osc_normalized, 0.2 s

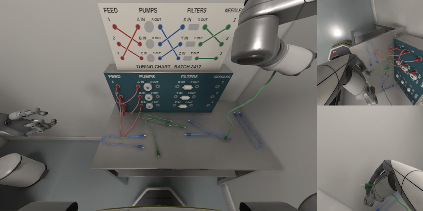R 496 -413 539, 76 -54 -37, -61 -79 -9, 3, tips 17 37 122, 19 63 124, 7 48 68, -11 47 60. L 386 421 360, 31 -95 1, 0 1 100, 17, tips 16 -27 123, 18 -74 124, 7 -47 80, -11 -43 71. Base. Head 0 46. Camera 134 2 686, 69 0 -72, 0 -100 0

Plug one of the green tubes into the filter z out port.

[-0.134, 0.054, 0.037, 0.050, -0.046, -0.110, 1.00, 0.006, 0.032, -0.013, 0.009, -0.032, -0.019, 0.000, 0.000, 0.000, 0.000, 0.000, 0.000, -0.001, 0.004, -0.001, 0.000, 0.000, 0.000, 0.67, 0.000, 0.000, 0.000, 0.000, 0.000, 0.000, 0.000, 0.000, 0.000, 0.000, 0.000, 0.000, 0.000, 0.000, 0.000, 0.000, 0.000]
